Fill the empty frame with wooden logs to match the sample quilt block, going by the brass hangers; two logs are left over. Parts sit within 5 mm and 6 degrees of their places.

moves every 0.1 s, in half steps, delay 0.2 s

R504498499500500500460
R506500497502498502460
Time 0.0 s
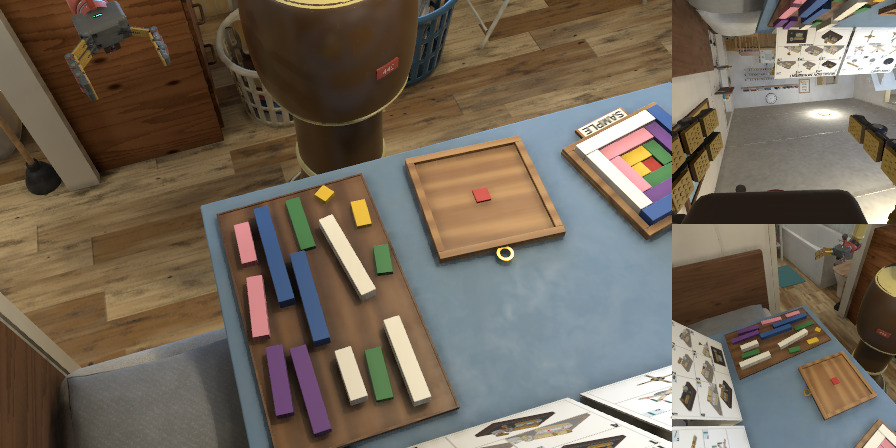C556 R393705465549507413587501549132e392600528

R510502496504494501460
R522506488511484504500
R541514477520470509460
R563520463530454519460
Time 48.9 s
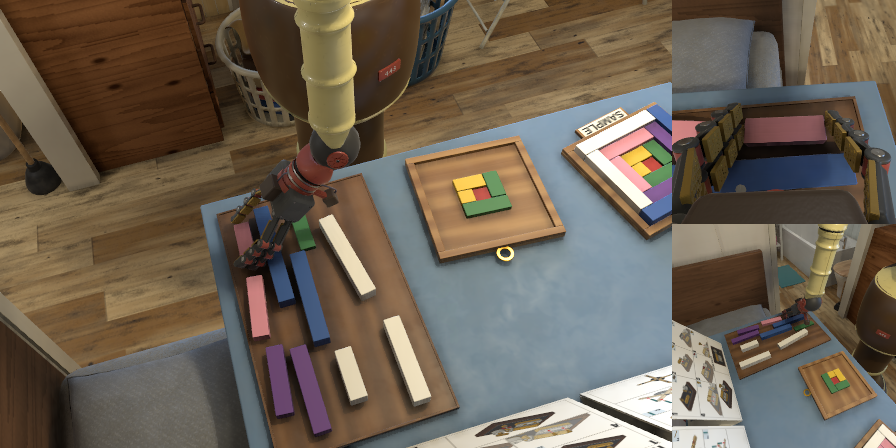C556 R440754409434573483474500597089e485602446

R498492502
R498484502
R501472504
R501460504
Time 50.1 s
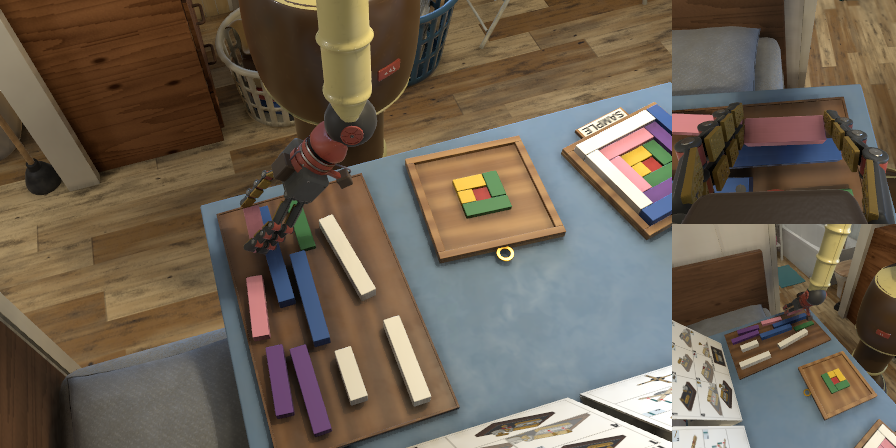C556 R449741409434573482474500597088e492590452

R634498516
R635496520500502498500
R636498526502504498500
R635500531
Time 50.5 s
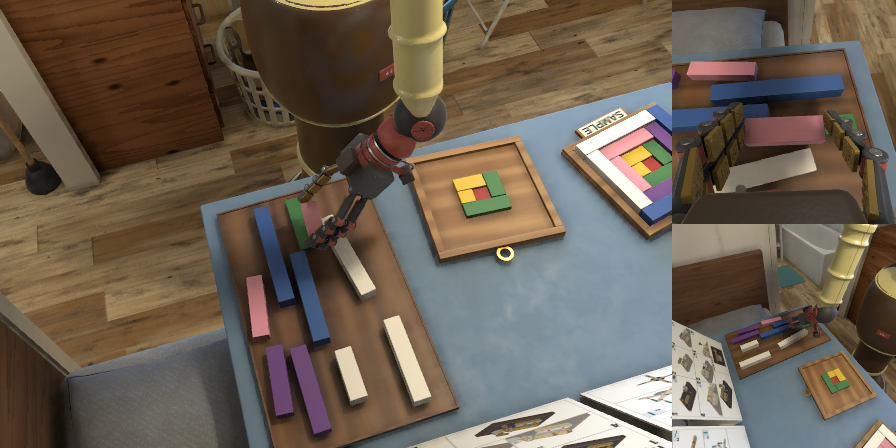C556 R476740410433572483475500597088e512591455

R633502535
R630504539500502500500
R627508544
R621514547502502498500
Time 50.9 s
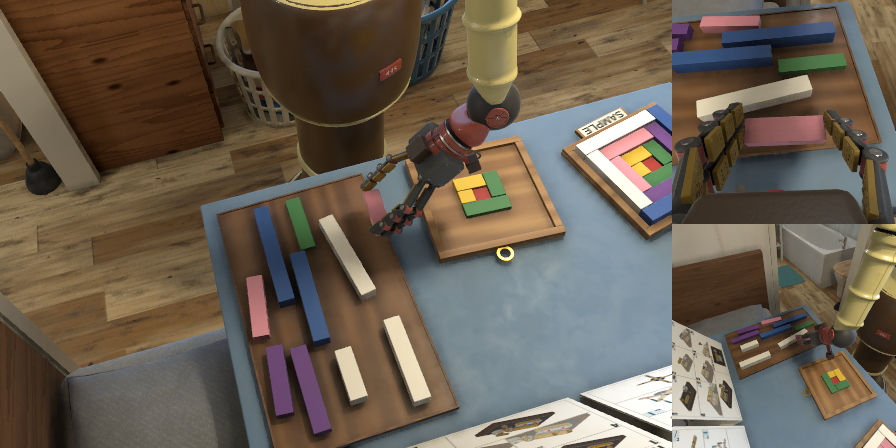C556 R505741416433573484477500597088e531593461

R604518544
R581520537502502498500
R551520528
R527520514500502498500
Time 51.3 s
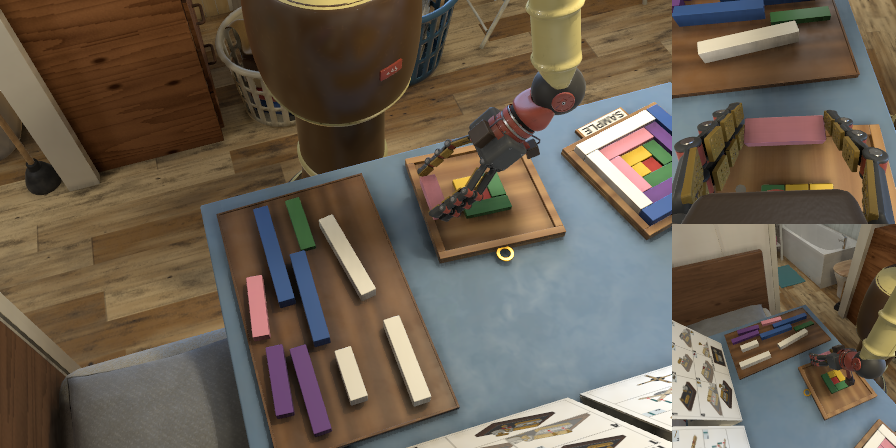C556 R528743424433572485478500597088e548597468

R509516505
R498510502
R498504500
hold
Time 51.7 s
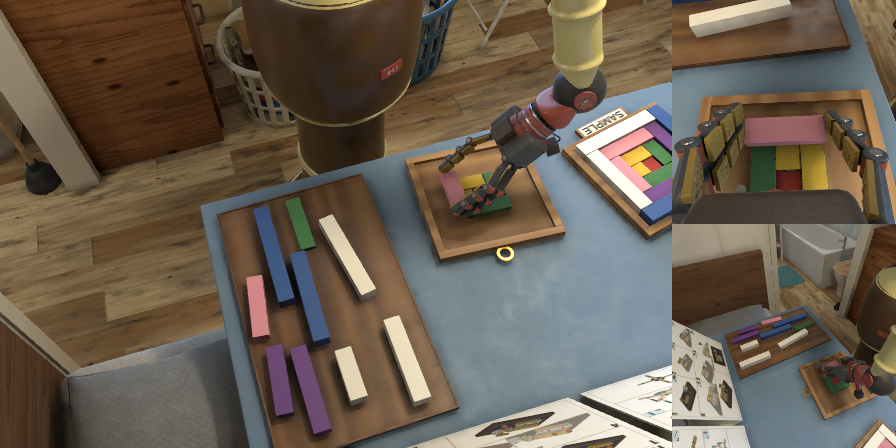C556 R538748429433573485479500598088e553602470

hold
hold
hold
hold
hold
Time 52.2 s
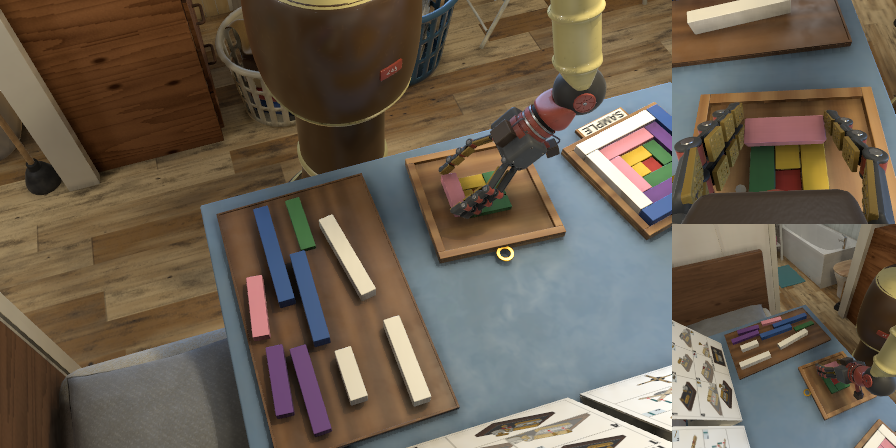C556 R538749429433573485479500598088e554603470

R494498499
hold
R494498499
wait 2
R492504501
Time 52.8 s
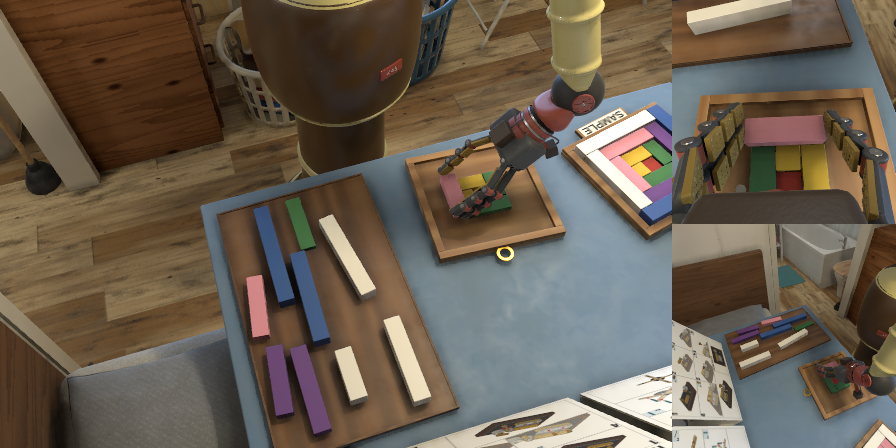C556 R538749429433573485479500598088e553603470

R488510500
R488510500
R494508499
R498508502
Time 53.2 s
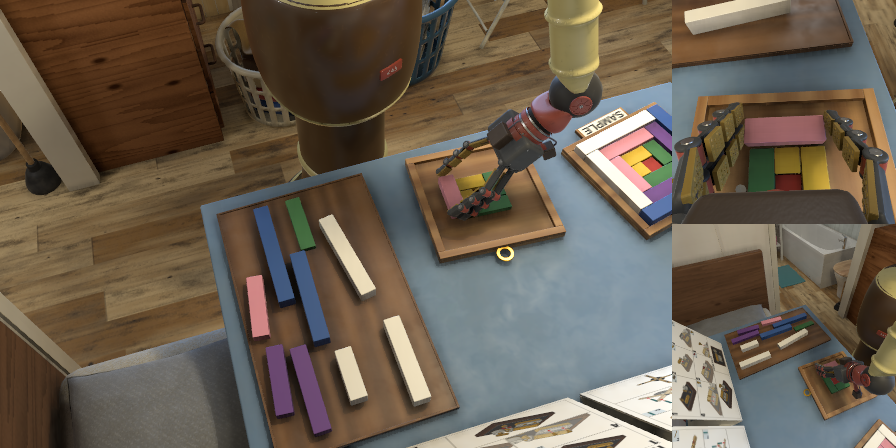C556 R537750429433573485479500598088e553604469

R501508506
R501506506
R501504504
hold
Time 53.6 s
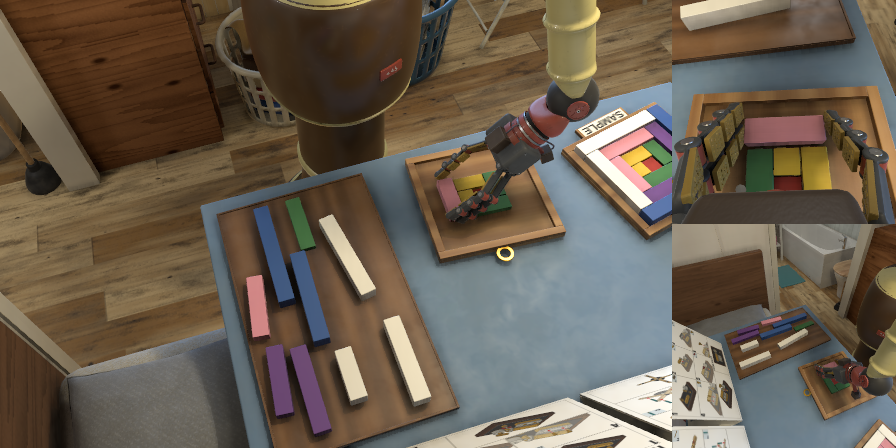C556 R537753429433573485479500598088e554605469

hold
hold
R498498500500502500512
hold
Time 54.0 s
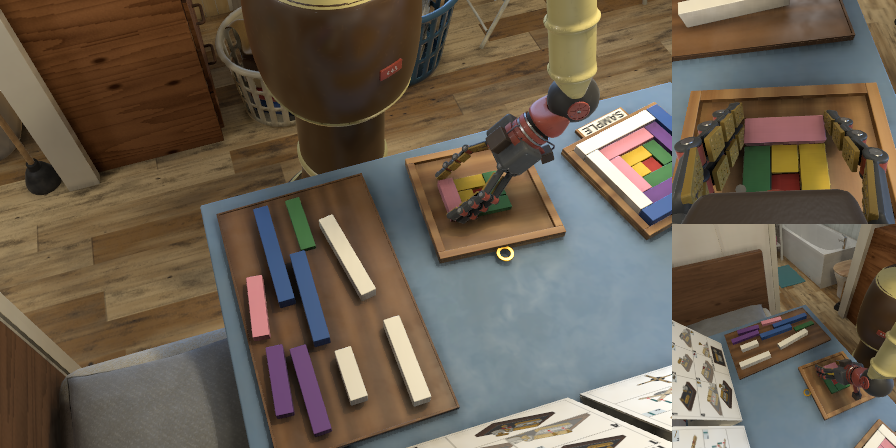C556 R537753430433573485479500598088e554606469

hold
hold
hold
R496498501
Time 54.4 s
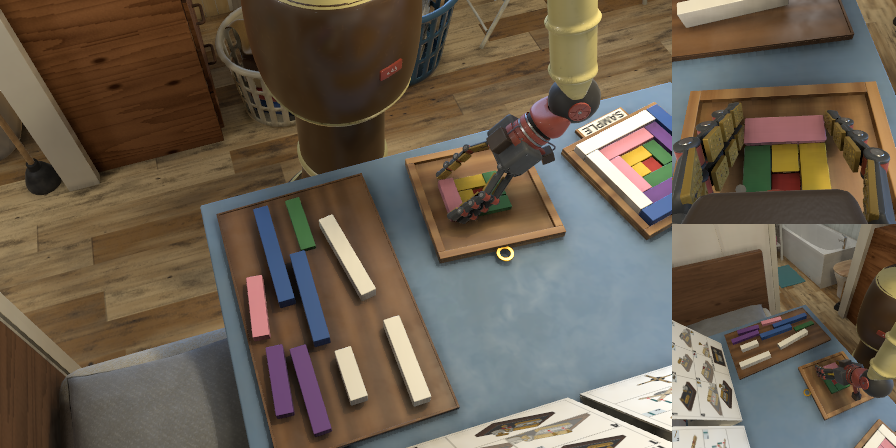C556 R537754430433573486479500598092e554606469

hold
hold
R498492500
R498484500
R496472501
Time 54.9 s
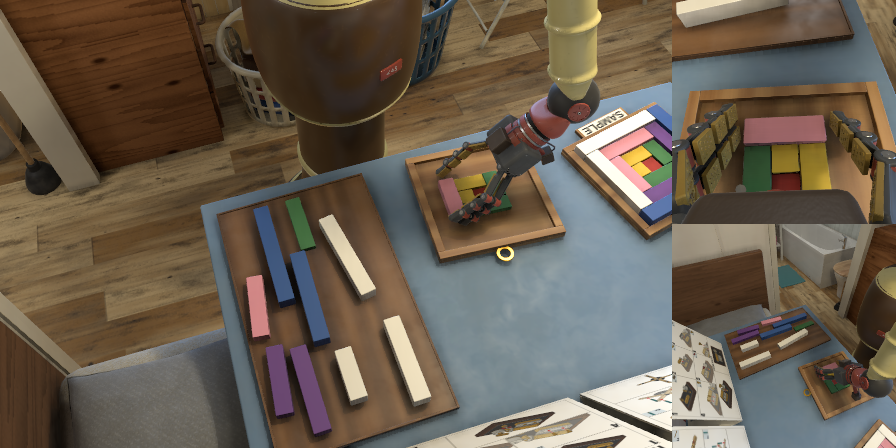C556 R537754430433573486479500598100e554607468

R496462501
R487454496500500500529
R475452486
R451458472
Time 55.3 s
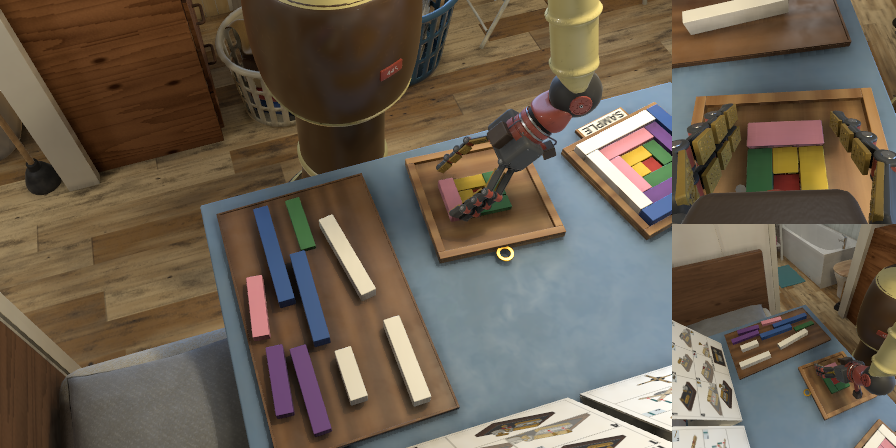C556 R537749430433573486479500598100e553602470

R424466456
R397478442
R379490431
R368496426
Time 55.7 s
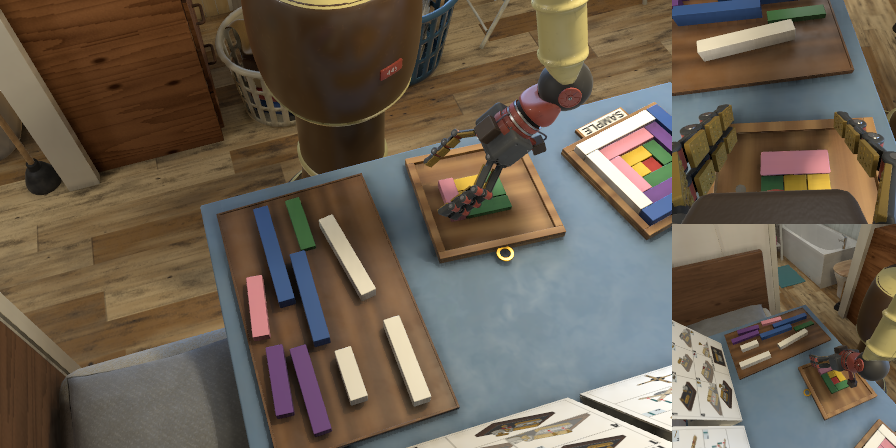C556 R528741424433573486479500598111e545595468

R366496425498502500500
R366496423
R366496423498500502500
R366498423498500502500
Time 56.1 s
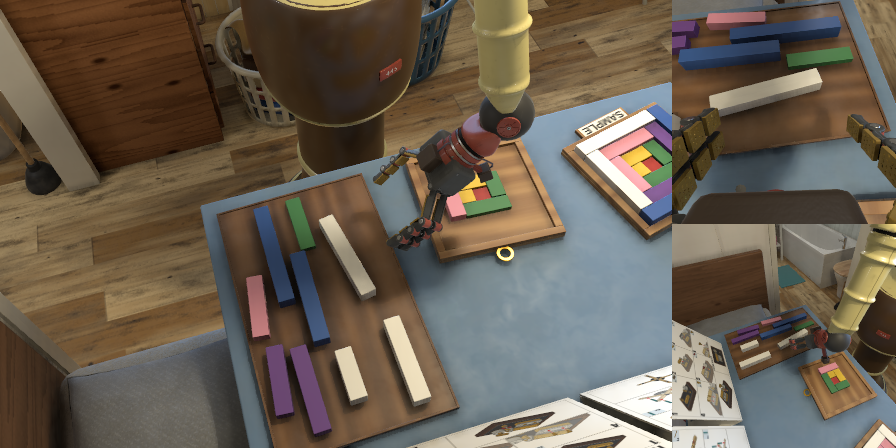C556 R502740409433573487480499598129e527594457

R366502425
R370508426496500503500
R375512429
R391518439498500502500
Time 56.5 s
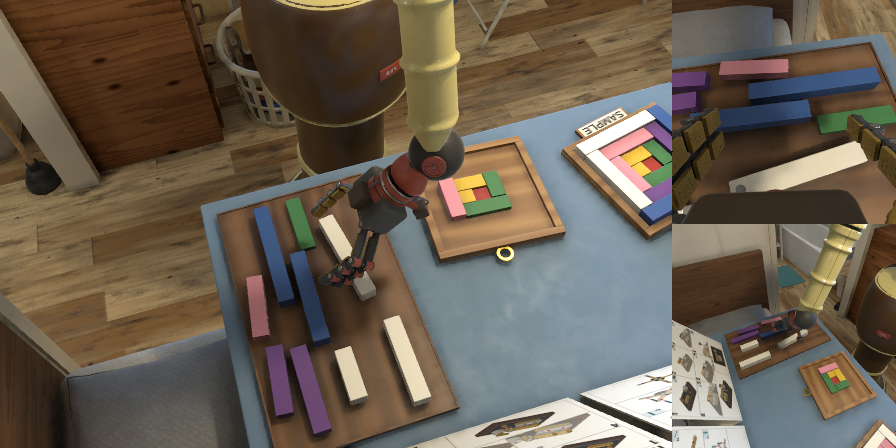C556 R474740392433573488481499598129e508596448

R413520451
R444522467
R471520483
R489516496
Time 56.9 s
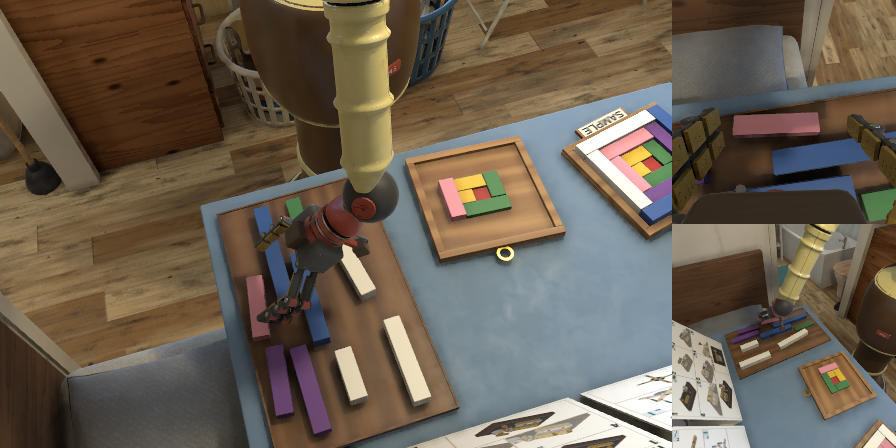C556 R450745379432573489483499598129e493604440

R498510500
R500504500498500500500
R500500502
hold
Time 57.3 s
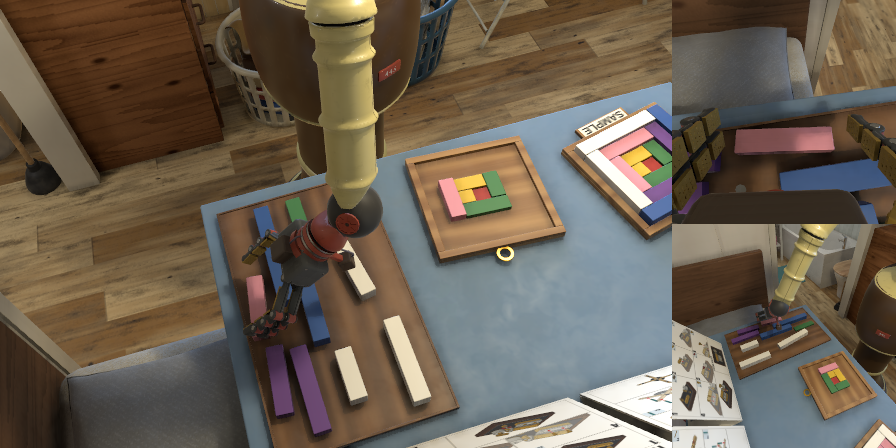C556 R446749376432573488482499598129e490608438

hold
hold
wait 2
R505496503
R505496505
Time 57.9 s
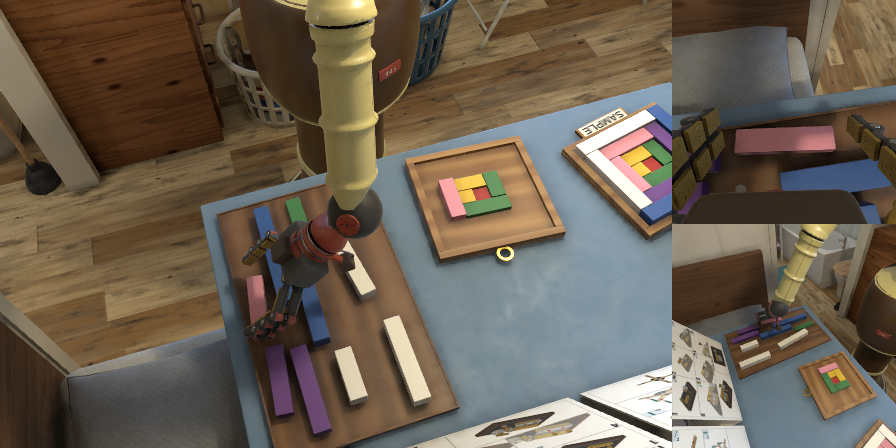C556 R446749376432572488482500598129e490609438

hold
hold
hold
R498506502
